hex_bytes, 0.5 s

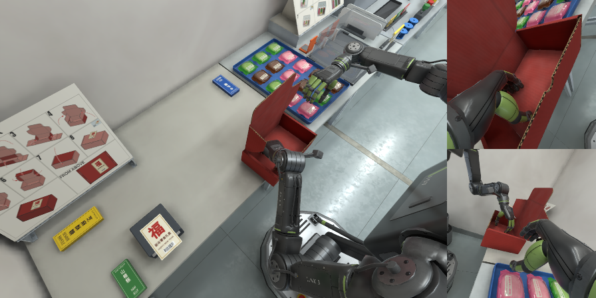R 367 695 606, -33 83 -46, -74 -53 -42, 64, tips 15 7 124, 21 87 125, 4 86 125, -12 87 121, -28 89 109. L 195 800 398, 1 100 1, 21 0 -98, 58, tips 15 -9 124, 21 -83 125, 4 -83 125, -13 -83 122, -27 -85 109. Base. Camera 1597, 0 87 48, 100 0 0

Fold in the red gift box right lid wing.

72B8467DC5BE9AEB9653780080080080080080080080080080080080080080080080080080080080080069580C7E67FE800800800800800800800800800800800800800800800
